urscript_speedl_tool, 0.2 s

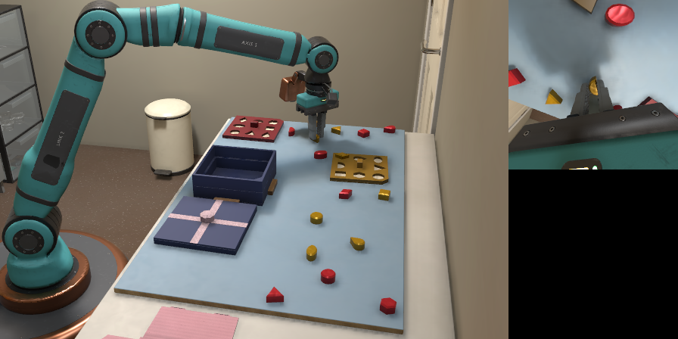R 163 660 1480, 0 100 0, -85 0 -53, 16. Base. Camera 695, -1 46 89, 100 1 0

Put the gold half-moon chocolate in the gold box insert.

speedl(in_tool([0.003, 0.001, -0.035, 0.00, 0.00, 0.00]), a=5)
rq_move(223)
set_base([0.000, 0.000, 0.00])
